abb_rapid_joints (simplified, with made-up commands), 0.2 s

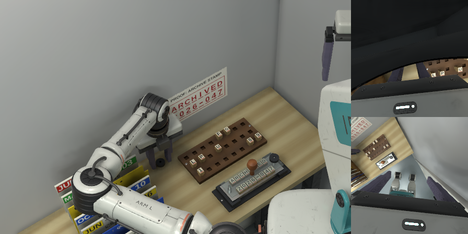R joints 145 0 -119 52 149 -107 46, 440 -32 1188, 0 0 -100, 0 -100 0, 128. L joints 106 72 -116 96 89 -76 56, 463 453 803, 9 6 -99, 55 -84 0, 38. Torso joints 269. Camera -490 201 2149, 63 13 -76, 10 -99 -9
T_ROB_R: MoveAbsJ [145.3,0.3,-119.3,51.8,148.6,-107.0,45.5], v10, fine, tool0;
T_ROB_R: g_MoveTo 128.0;
T_ROB_L: MoveAbsJ [106.1,72.2,-115.8,95.7,88.8,-75.9,56.4], v10, fine, tool0;
T_ROB_L: g_MoveTo 38.1;
Set_torso [268.5];

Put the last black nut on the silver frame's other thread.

T_ROB_L: MoveAbsJ [105.0,72.0,-115.9,95.3,88.6,-74.7,56.3], v50, fine, tool0;
T_ROB_L: g_MoveTo 0.1;
